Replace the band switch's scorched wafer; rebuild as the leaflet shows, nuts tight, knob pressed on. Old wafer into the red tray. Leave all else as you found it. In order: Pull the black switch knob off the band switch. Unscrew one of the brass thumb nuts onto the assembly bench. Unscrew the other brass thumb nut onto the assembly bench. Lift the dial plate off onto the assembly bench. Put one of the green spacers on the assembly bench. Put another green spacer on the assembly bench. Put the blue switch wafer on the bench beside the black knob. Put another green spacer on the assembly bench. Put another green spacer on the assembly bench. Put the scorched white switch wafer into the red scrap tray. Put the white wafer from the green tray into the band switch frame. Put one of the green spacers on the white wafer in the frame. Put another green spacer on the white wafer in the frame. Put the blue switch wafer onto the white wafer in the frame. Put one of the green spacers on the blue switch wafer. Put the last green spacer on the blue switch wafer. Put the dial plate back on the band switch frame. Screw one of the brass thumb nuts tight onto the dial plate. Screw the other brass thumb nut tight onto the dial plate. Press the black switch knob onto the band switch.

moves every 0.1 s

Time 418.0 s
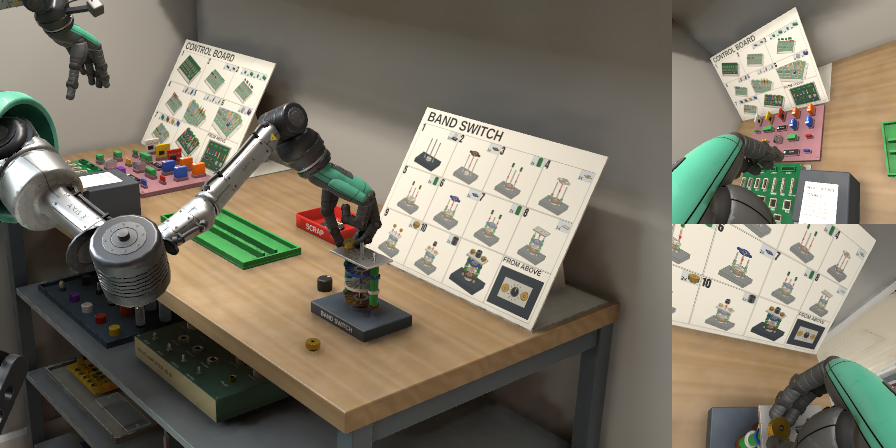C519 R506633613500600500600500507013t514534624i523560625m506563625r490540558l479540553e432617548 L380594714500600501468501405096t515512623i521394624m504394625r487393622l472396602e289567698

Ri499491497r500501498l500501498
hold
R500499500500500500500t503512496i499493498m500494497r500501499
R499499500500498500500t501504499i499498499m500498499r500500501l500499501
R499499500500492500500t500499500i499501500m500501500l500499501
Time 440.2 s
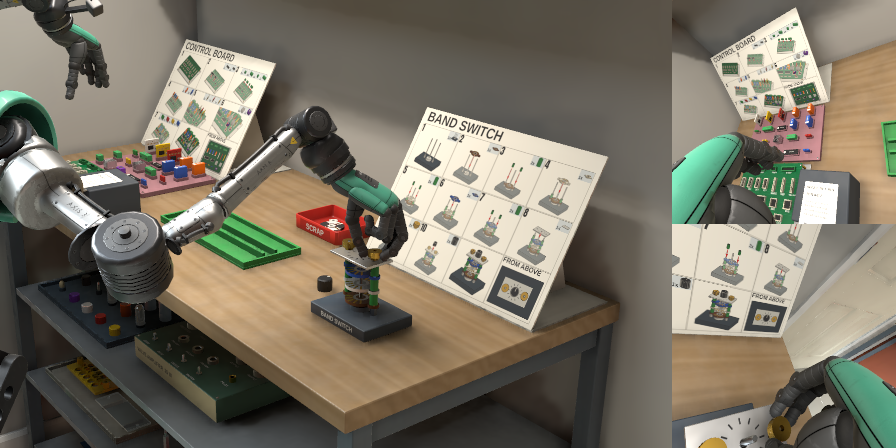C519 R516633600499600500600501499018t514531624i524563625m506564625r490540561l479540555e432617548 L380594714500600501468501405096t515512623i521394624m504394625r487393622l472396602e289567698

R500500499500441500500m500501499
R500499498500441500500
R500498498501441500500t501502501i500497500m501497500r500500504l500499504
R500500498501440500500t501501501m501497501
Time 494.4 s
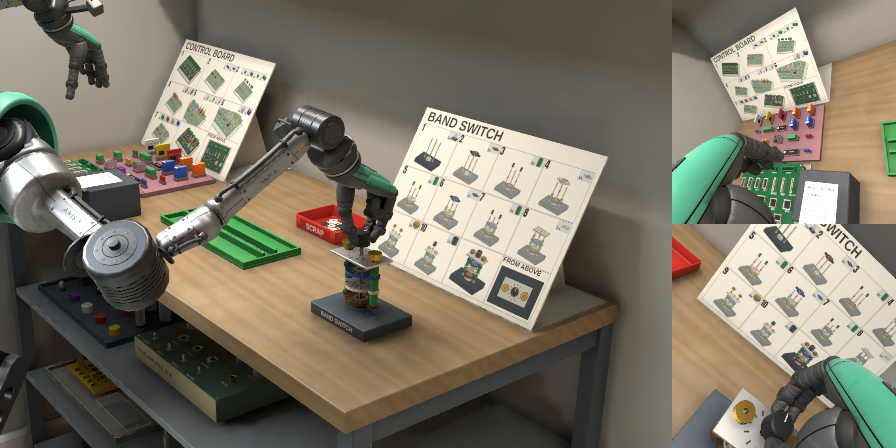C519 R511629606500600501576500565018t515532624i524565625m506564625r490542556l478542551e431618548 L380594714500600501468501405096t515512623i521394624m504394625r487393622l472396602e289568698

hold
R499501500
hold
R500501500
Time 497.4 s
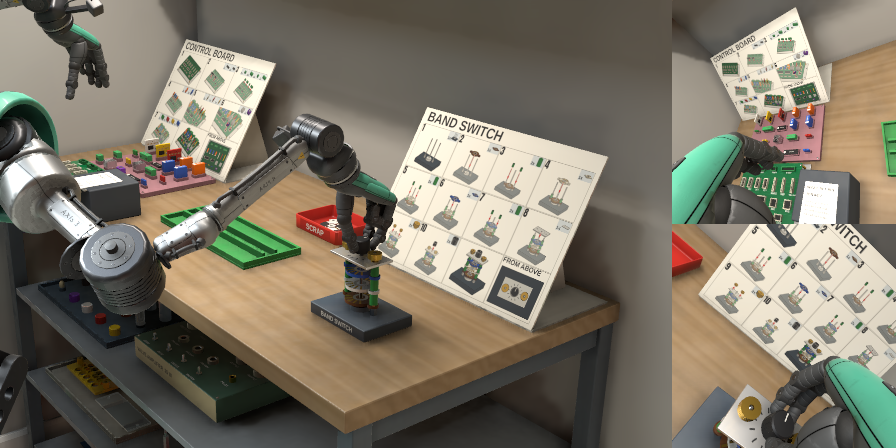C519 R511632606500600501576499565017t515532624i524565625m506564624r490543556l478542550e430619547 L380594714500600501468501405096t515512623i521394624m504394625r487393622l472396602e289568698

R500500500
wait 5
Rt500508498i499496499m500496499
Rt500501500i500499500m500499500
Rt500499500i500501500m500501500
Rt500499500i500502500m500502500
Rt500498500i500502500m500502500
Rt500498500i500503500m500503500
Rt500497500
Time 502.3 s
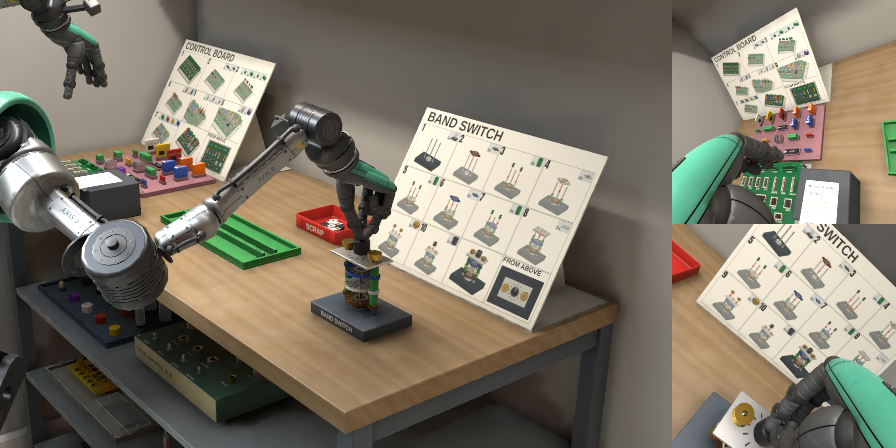C519 R511627606501600501576498566000t514543623i523548625m505549624r491540558l479540552e432619548 L379594714501600501468501405096t515512623i521394624m504394625r487393622l472396602e289568698

R503503501500500501500r499501499 L504501501
R503503501499500501500t503517493l500501499
Rr499501499l500501499
Rr500501499
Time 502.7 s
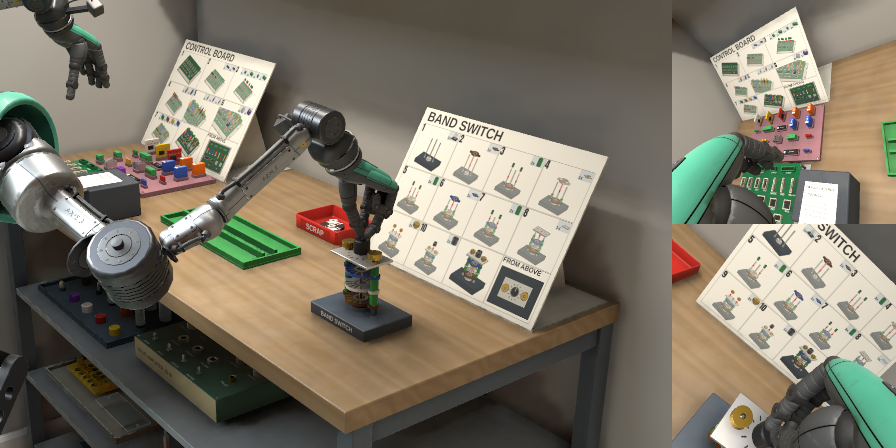C519 R512627606500600500575499566000t515543623i523549625m505548624r490541557l478541551e432618549 L380594714500600501468501405096t515512623i521394624m504394625r487393622l472396602e289568698

Rr500502499
hold
hold
R500501499500500501500t502515494i498492497m500493497
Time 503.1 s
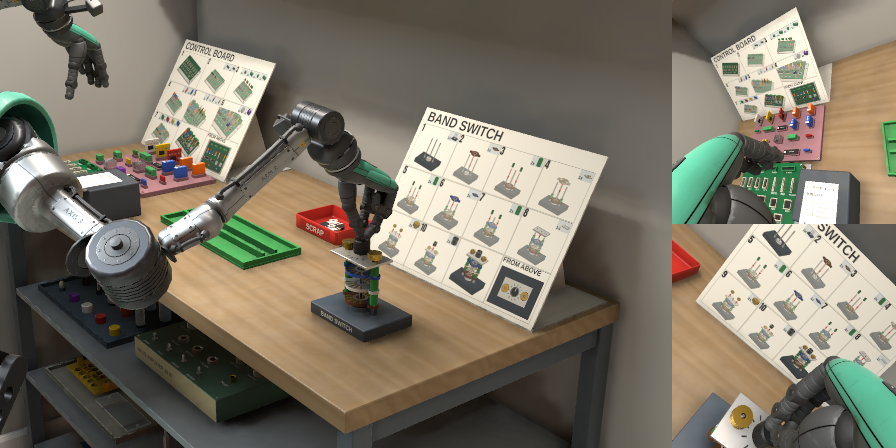C519 R511627606501600501575499566000t515544623i523549625m505549624r490543556l478541551e432618549 L380594714500600501468501405096t515512623i521394624m504394625r487393622l472396602e289568698

R501499498i498493497
R501498499500500501500t502509496i499497498m500498498r500500501l500500501
R500497500t501493500i501509501m501511501r500499504l501499503
Rt500480501i501519501m501521501r500498508l501498507
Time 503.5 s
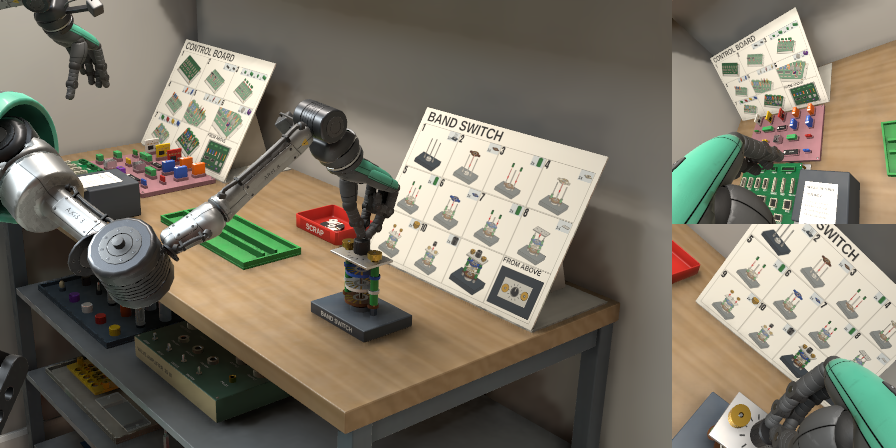C519 R512626606499600501575500566000t515542623i524553625m506554624r490542558l478541553e432618549 L380594714500600501468501405096t515512623i521394624m504394625r487393622l472396602e289568698

Rt500478502i500524502m501518501r500498505l500498505
Ri500516500m500514500l500499503
Rt500492500i499507499r500500502l500500502
Rm500504500r500500502
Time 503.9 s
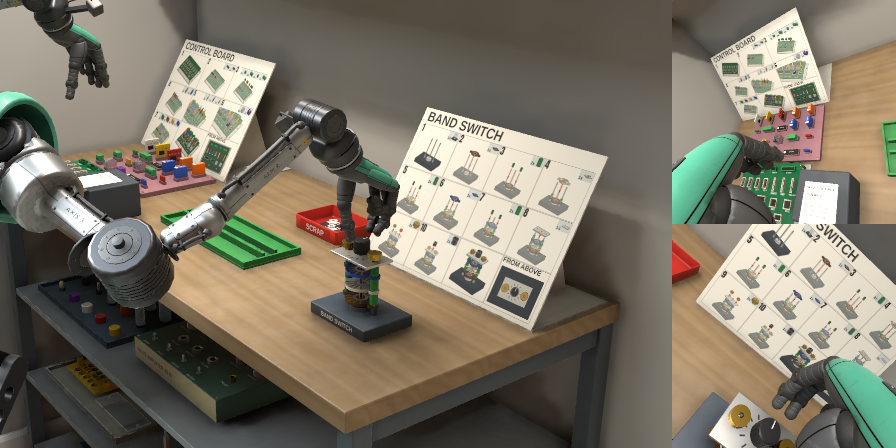C519 R512626606499600501575500566035t515522625i524572625m506571625r490541563l478539558e432618549 L380594714500600501468501405096t515512623i521394624m504394625r487393622l472396602e289568698

hold
Rr500500502l500500502
R500500500
R500505500
R499512500
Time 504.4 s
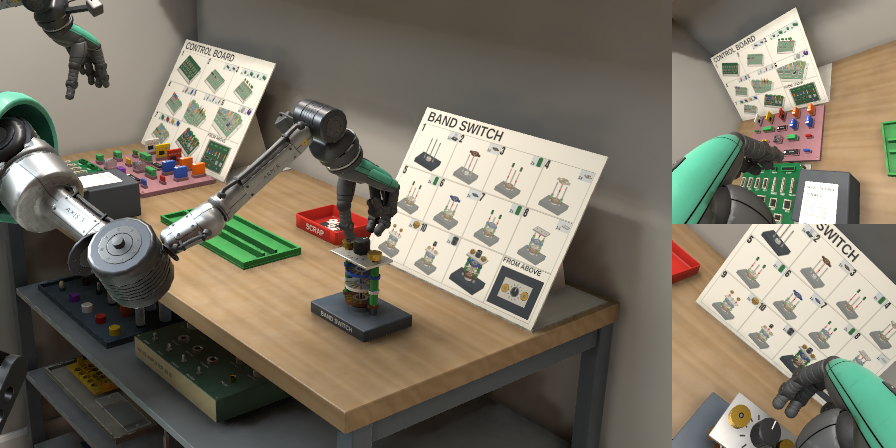C519 R512627606500600501575500566036t515521624i524572625m506572625r490541566l478539560e432618549 L380594714500600501468501405096t515512623i521394624m504394625r487393622l472396602e289568698

R498516500l501500500
R498515500
R499510500
hold
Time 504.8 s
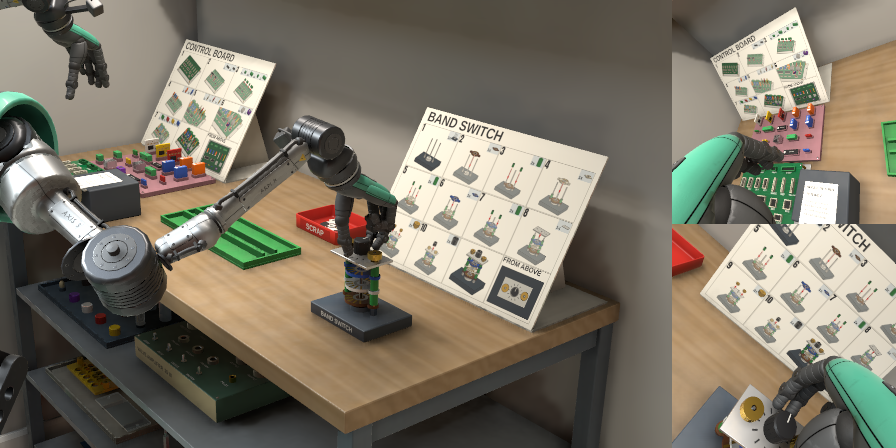C519 R511633606499600500575500566036t515521624i524572625m506572625r490541566l479539560e430620548 L380594714500600501468501405096t515512623i521394624m504394625r487393622l472396602e289568698

hold
Rt500501500i500499500m500499500
Rt500507500i500493500m500493500
Rt500512500i500488500m500488500
Rt500501500i500499500m500499500
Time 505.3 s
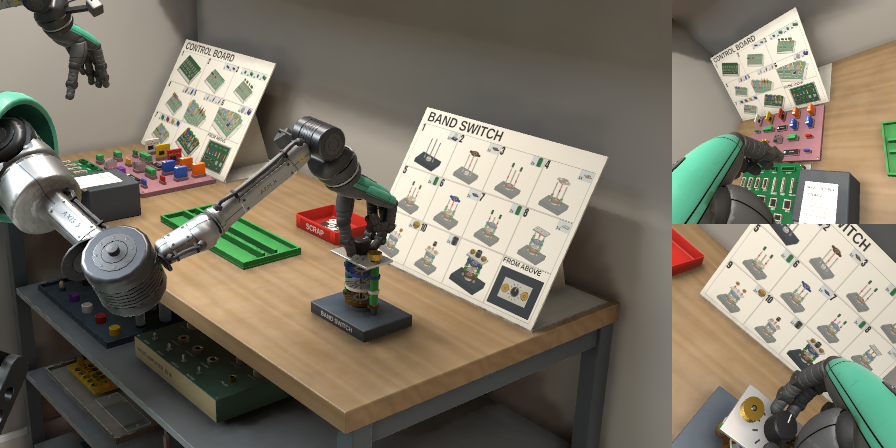C519 R511633606500600501575500566021t515529624i524565626m506565626r490541566l479539560e430620548 L380594714500600501468501405096t515512623i521394624m504394625r487393622l472396602e289568698

Rt500507499i499497499m500497499r500500499l500500499
Rt501511496i499496498m500496497r500500497l500500497
Rt501518495i499491498m499490497
Ri499492498r500500497
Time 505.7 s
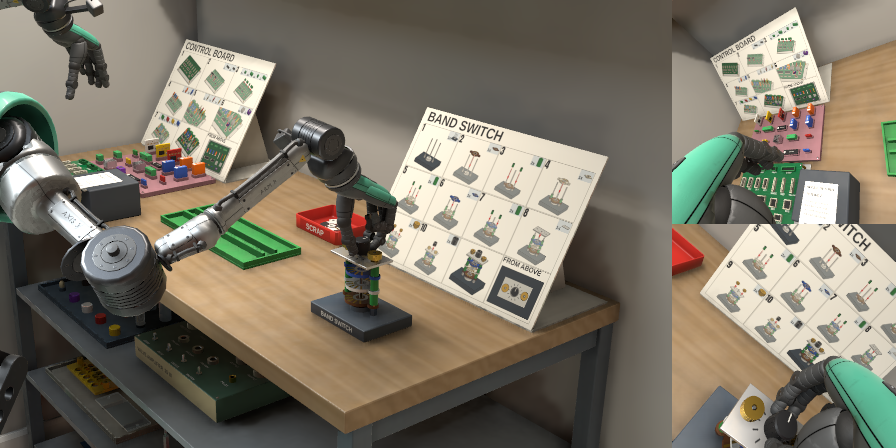C519 R511633606499600500575500566018t515531623i524564625m506564624r490541563l479539557e430620548 L380594714500600501468501405096t515512623i521394624m504394625r487393622l472396602e289568698

Rr500500497l501501498
Rm500494498l501501498
Rt502515496r500500497l501501498
Rr500500497l500500498
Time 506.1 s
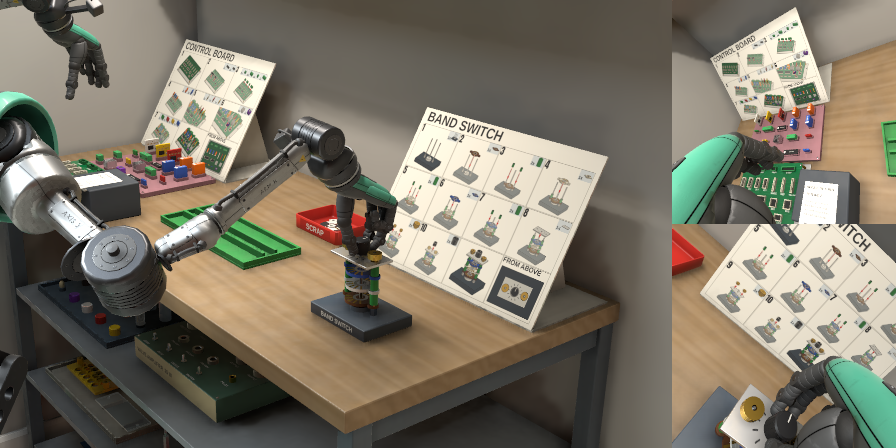C519 R511633606500600500575500566018t515531624i524564625m506564625r490541560l479540555e430620548 L380594714500600501468501405096t515512623i521394624m504394625r487393622l472396602e289568698

hold
Rr500501497l500500498
hold
hold
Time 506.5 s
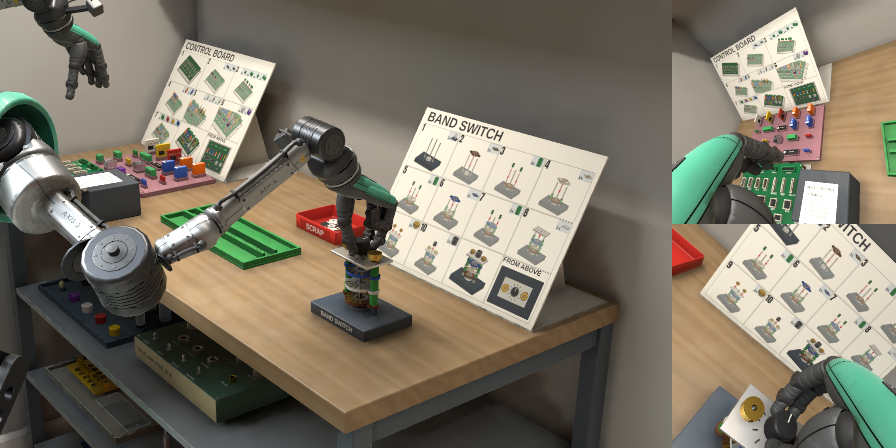C519 R511633606500600500575500566018t515531624i524564625m506564625r490541557l479540553e430620548 L380594714500600501468501405096t515512623i521394624m504394625r487393622l472396602e289568698

R500498501r499501499l500501499
R500497501
R500496501
R500495501
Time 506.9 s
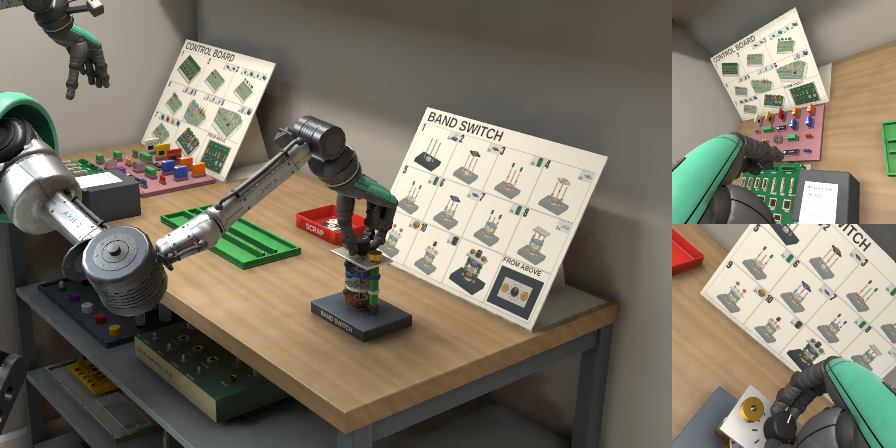C519 R511633606499600500575500566018t515531624i524564625m506564625r490542557l478541552e430620548 L380594714500600501468501405096t515512623i521394624m504394625r487393622l472396602e289568698

R500495501
hold
hold
Rt501509498i499496499m500497499
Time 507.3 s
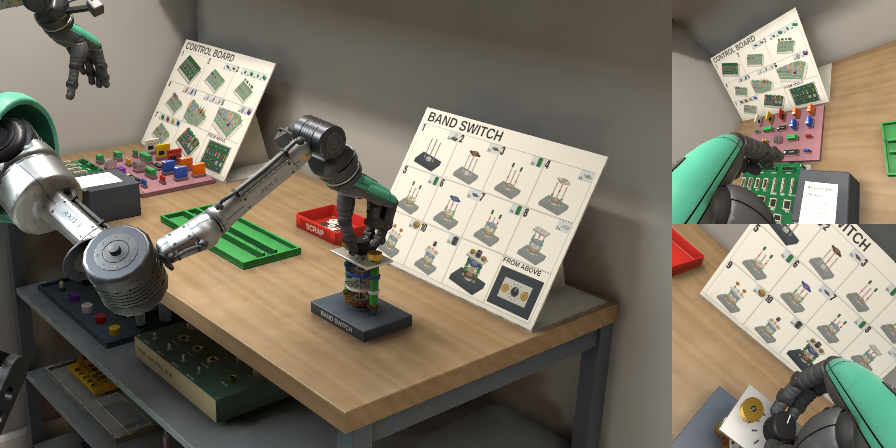C519 R511633606499600500575500566018t515530624i524564625m506563625r490542557l478541552e431620548 L380594714500600501468501405096t515512623i521394624m504394625r487393622l472396602e289568698

Rt500501500i500499500m500499500
R500488501t500499500i500501500m500501500
R499480500t500499500i500502500m500502500
R499474500t500499500i500503500m500503500
